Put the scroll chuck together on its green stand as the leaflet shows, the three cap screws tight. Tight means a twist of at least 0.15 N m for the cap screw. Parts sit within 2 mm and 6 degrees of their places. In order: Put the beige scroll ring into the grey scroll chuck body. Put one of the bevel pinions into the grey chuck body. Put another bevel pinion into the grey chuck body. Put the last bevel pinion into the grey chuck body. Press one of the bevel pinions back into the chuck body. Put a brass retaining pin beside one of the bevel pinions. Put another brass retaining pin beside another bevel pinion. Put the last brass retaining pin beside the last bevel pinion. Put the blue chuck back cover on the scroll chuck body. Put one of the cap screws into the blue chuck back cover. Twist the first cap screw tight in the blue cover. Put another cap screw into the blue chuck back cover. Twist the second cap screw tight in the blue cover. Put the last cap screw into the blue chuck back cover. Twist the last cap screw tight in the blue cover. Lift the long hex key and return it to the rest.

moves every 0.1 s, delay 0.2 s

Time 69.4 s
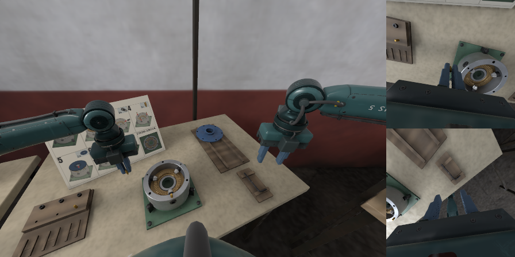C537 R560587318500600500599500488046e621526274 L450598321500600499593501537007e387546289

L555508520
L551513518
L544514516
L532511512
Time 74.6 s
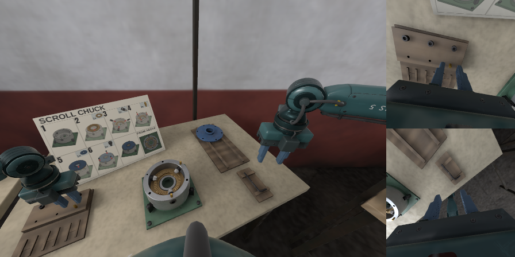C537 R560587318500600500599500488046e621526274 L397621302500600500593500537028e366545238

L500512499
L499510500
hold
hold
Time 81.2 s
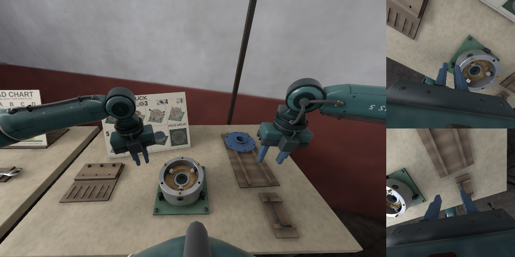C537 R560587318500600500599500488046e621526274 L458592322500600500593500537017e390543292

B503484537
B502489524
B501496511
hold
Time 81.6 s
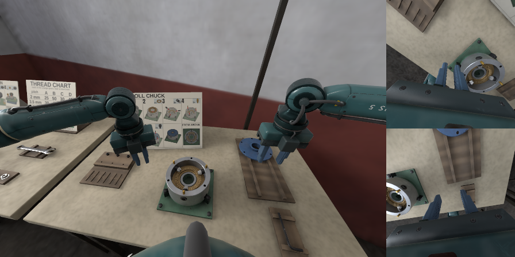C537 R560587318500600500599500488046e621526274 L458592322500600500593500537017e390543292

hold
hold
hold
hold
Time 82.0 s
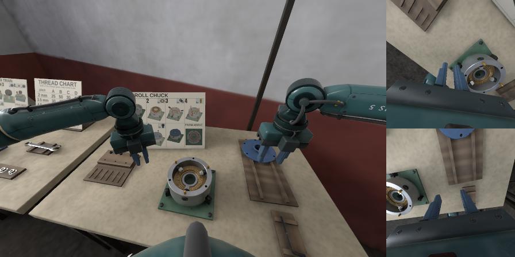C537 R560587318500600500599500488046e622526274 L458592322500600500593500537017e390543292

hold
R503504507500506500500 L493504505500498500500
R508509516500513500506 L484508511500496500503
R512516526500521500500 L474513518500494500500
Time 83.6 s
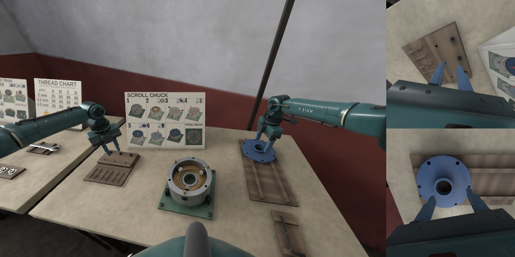C537 R584617367500600499502499400074e601541297 L404619359501600499568500573030e387553288

R501501502501502500503 L485508512501496501503
R500500500 L494503506
L499500502
R500500500
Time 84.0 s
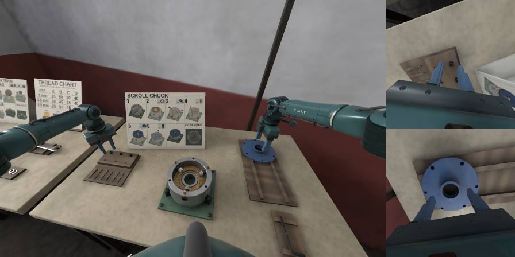C537 R585618370500600500496500400077e600543298 L396623365501600500563500577033e391556292

hold
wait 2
R500509500500500500496
R500518500500500500492
R500521500
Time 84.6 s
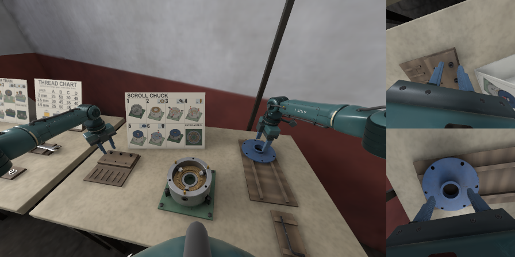C537 R585620370500600500496500400076e600544299 L396623365500600500563500577033e391555292

R500517500
R500510500
hold
hold
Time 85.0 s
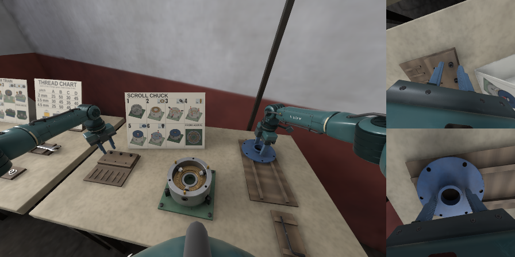C537 R585627370500600500496500400069e598547299 L396623365500600500563500577033e391555292

R500499500500500500460
R500500500500500500460
R500500500500500500460
R500500500500500500460
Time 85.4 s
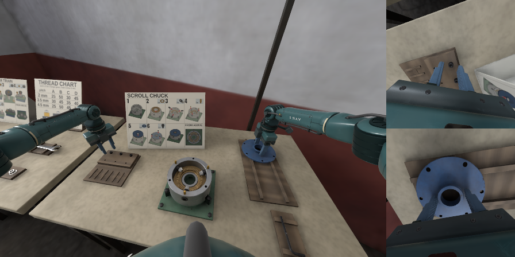C537 R585627370500600500496500400061e598547299 L396623365500600500563500577033e391555292

R500500500500500500490
R500500500500500500490
R500500500500500500490
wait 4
R499491500
R497483499
R490477498
R479475494
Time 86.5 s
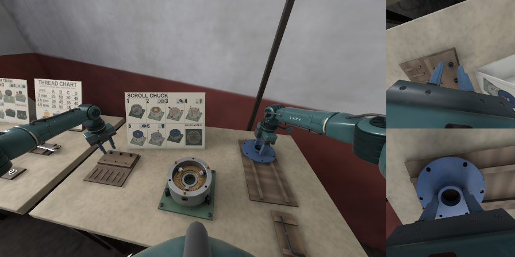C537 R585627369500600500496500400059e598547299 L396623365500600500563500577033e391555291

R465470489
R455468485500501500500
R449467483e493477502
R447468482e490477503
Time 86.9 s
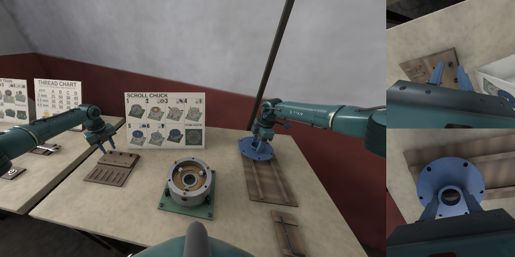C537 R576618366500600500496500400058e600541298 L396623365500600500563500577033e391555291

R447467482e487478504
R447468481501501500500e484479505
R446470481e480483507
R445473481e476484508
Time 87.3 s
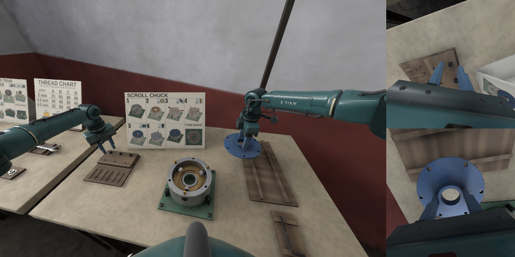C537 R554606359500600500495500400058e596532299 L396623365500600500563500577033e391555291

R443481481500501501500e471486509
R442489480e467491510
R447497481e467496510
R453502483500500500500e470499508
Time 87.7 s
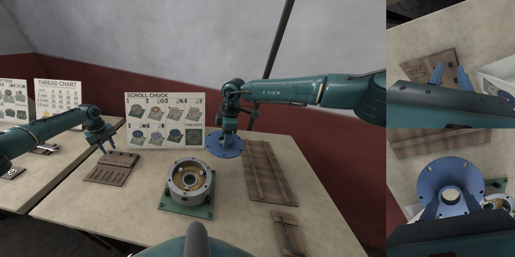C537 R526596349500600500492500400058e582524304 L396623365500600500563500577033e391555291

R467503488e476501506
R478501493e484500503
R490498497e493499501
R497496498e499499500
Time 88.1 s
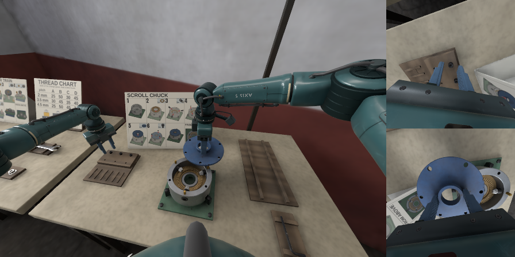C537 R509598343501600500492500400058e573525306 L396623365500600500563500577033e391555291

Re500498500
hold
R500496498
R497496491
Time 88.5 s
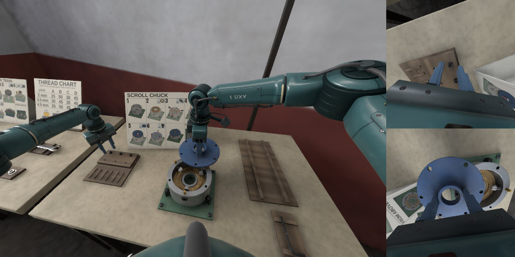C537 R506598342500600500492500400058e571525307 L396623365500600500563500577033e391555291

R493496484
R489496476
R487496472500499500500
R486496470
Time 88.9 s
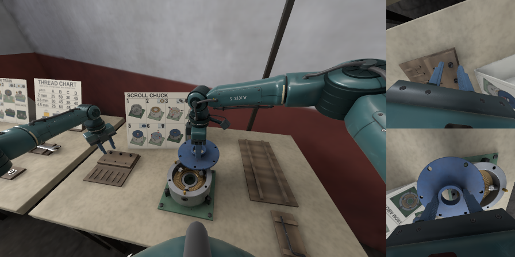C537 R505599339500600500492500400058e571524306 L396623365500600500563500577033e391555291

R487496471500499501500
R489498475
R492499481500499500500e494495499
R495502489e494498500
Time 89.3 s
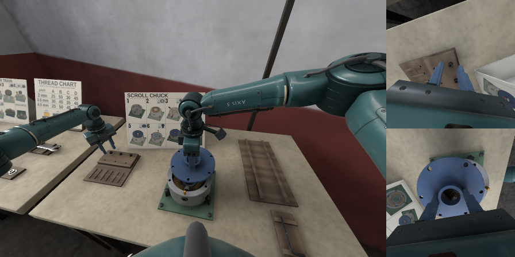C537 R499599326500600500493500400058e569522306 L396623365500600500563500577033e391555291

R499505496e496502501
R500503499e499500500
hold
hold
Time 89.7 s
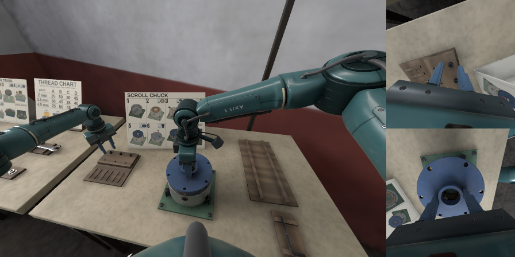C537 R497602321500600500494500400058e567522306 L396623365500600500563500577033e391555291

hold
R500500500
R500504500
R501506500
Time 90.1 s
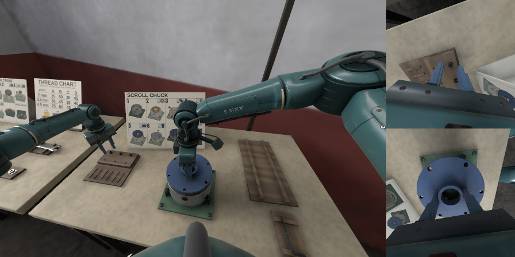C537 R497602321500600500494500400058e567522306 L396623365500600500563500577033e391555291

R500504500
R500501500
hold
hold
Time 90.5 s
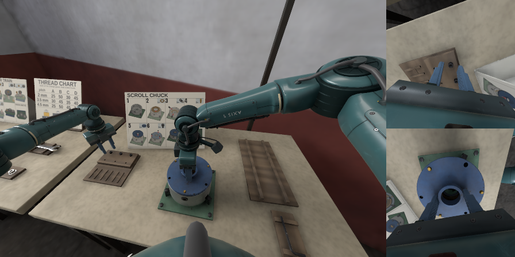C537 R497606321500600500494500400058e567524307 L396623365500600500563500577033e391555291

R500501500500500500513 L500500500
hold
hold
R501501499
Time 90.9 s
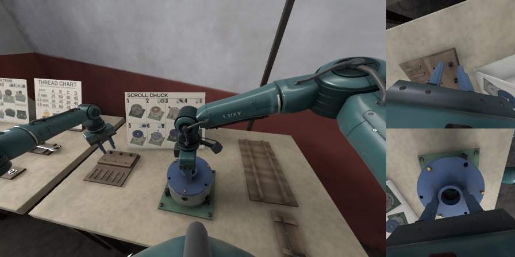C537 R497606321500600500494500400067e567524307 L396623365500600500563500577033e391555292

hold
hold
hold
R500491500 L500507500500500500490
R502483500 L501513500
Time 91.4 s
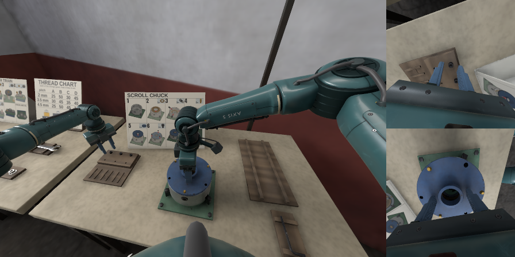C537 R497606321500600500494500400071e567524307 L396623365500600500563500577033e391555292

R512485504 L501510500
R524491508 L500503500500500500477
R538491513
R550490517
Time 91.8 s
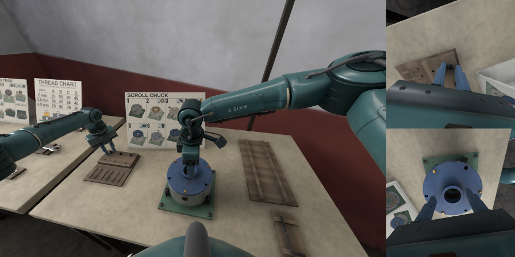C537 R503600323500600500494500400071e573521305 L396627365500600500563500577014e392557292

R557489520e545496483
R560489520e544497480
R560489521e541500479
R561489521e537503479
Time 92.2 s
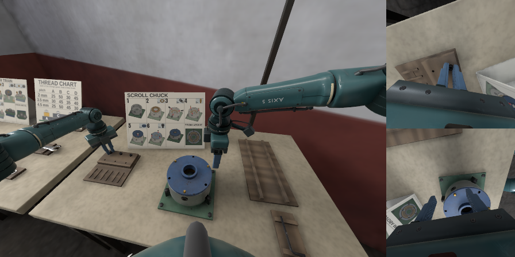C537 R523596330499600500494500400071e587520301 L396627365500600500563500577011e392557292

R561489521e532503479
R559489520
R556490519
R550491517
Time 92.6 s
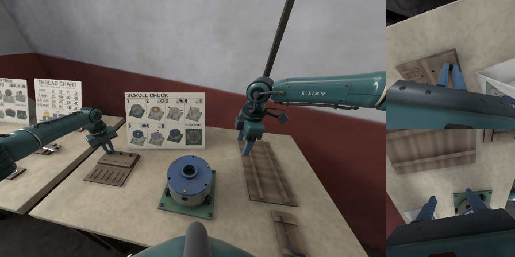C537 R550591340499600500494500400071e604521291 L396627365500600500563500577011e392557292

R538493513
R524495509
R511498505
R503500501
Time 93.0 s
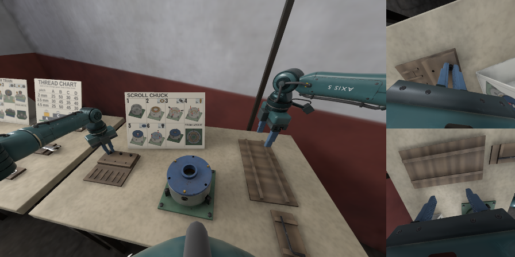C537 R570587347500600500494500400071e612524284 L396627365500600500563500577011e392557292

hold
hold
L500491500
L502483499
L511483495
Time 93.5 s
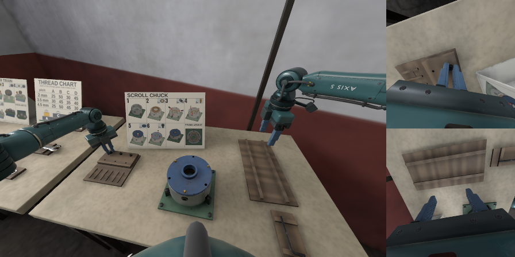C537 R571587347500600500494500400071e612524284 L396626365500600500563500577011e391557292

L521486490500499500500
L534485484500498500500e490490491
L544483478
L551481475499498499500
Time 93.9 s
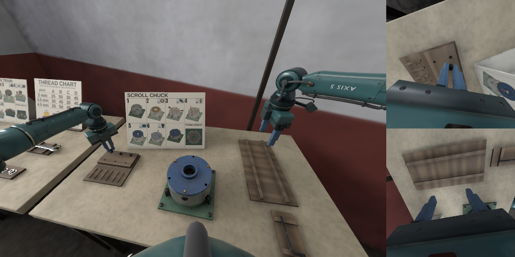C537 R571587347500600500494500400071e612524284 L401620363500600500563500578011e389554290

L553480474499497499500
L554479473499497500500
L555479473500497499500e504492505
L555479474500497499500e509493510
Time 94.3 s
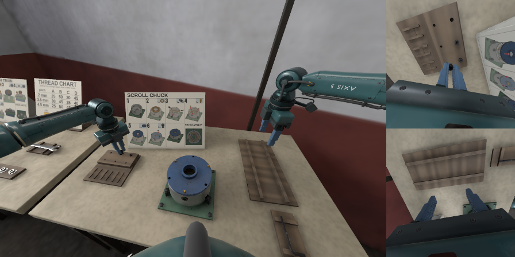C537 R571587347500600500494500400071e612524284 L422612353500600500560500580011e386551287

R500500500 L555480473499497500500e513493514
L555480473499498500500e517493517
L555479474499498499500e522491520
L555482473499497499500
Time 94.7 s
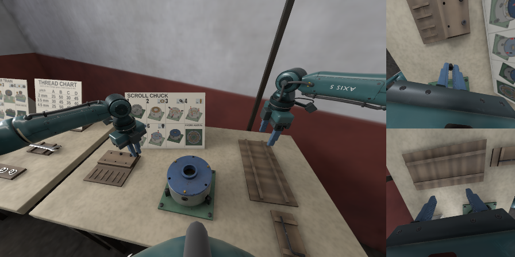C537 R571588347500600500494500400071e612524284 L446603341500600500557500582011e390548291

L555486473500497500500
L556492473500498500500
L557498472500498499500
L557505472500497499500
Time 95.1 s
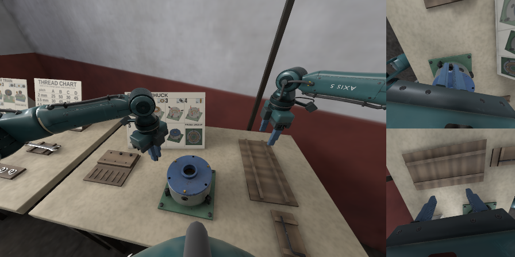C537 R571587347500600500494500400071e612524284 L470595329500600500553500585011e401544301

L555510473500497500500
L551513475499498500500e546502515
Re499497500 L545512478500498499500e542503510
L533509484500498499500
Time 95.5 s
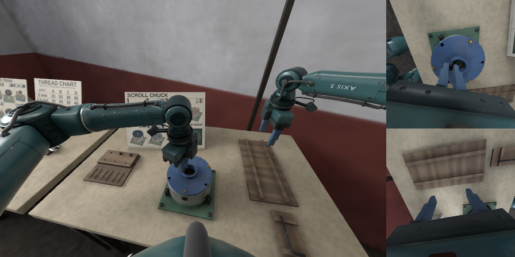C537 R571587347500600500494500400071e612524284 L495596317500600500550500587011e421546310

L521506489
L510503495
hold
L500500500
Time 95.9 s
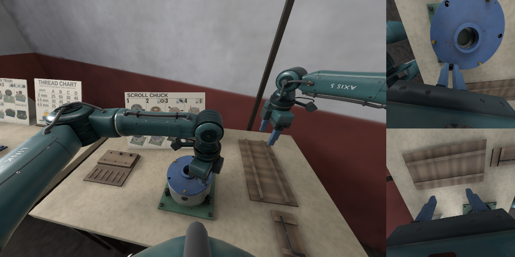C537 R571587347500600500494500400071e612523284 L510601309500600500548500588011e436547313

hold
L500501500500499500500
L500503503501496500500
L500506505501493500500
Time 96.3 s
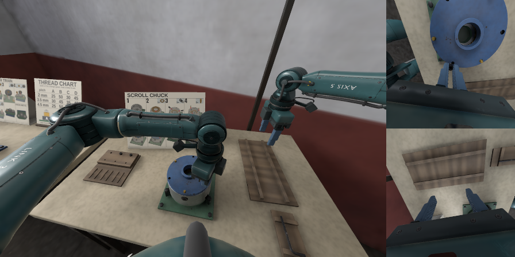C537 R571587347500600500494500400071e612523284 L511601309500600500547500588011e436548313

L500508503
L500509501
L500506500
hold
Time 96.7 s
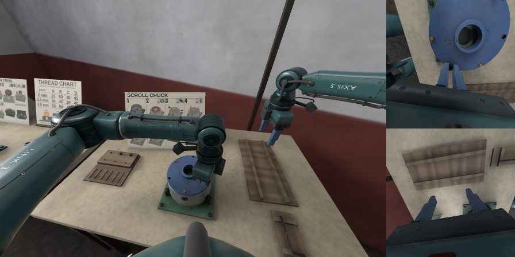C537 R571587347500600500494500400071e612523284 L511604310501600500542499591011e436549313

hold
L499502500500524501500
L499502500500548501500
L499502500500557501500e500497500
L499502500500557501500
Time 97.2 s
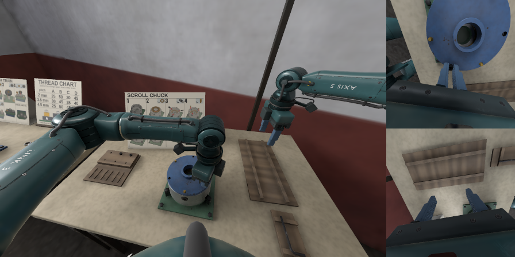C537 R571587347500600500494500400071e612523284 L511604310501600501563499578011e436549313

L499502500500558501500
L499502500500558501500
L499502500500558500500e500498500
L499502500500558500500
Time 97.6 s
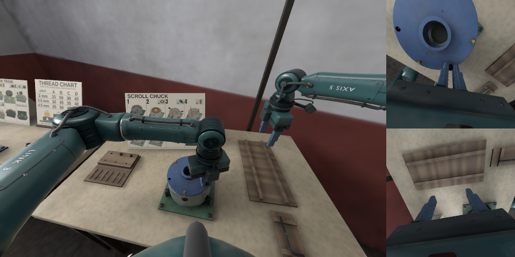C537 R571588347500600500494500400071e612523284 L511605310500600500599500514011e436549313

L499502500501558501500
L499502500501558501500
L498502500500557501500
L498502500500557501500e500496501
